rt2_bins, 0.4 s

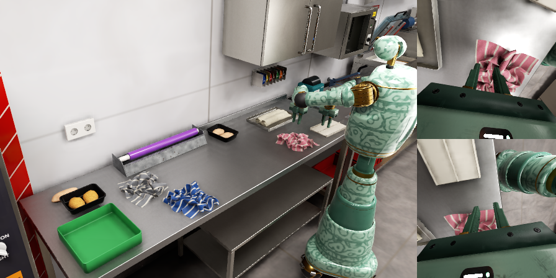R 320 -36 119, 0 0 -100, -100 0 0, 31. L 478 63 114, 0 0 -100, -100 0 0, 29. Base. Camera -656 1907 1105, 64 -60 -48, -67 -74 3

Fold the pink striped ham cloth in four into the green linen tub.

0 121 158 102 128 128 128 184 134 114 105 128 128 128 187 128 128 128
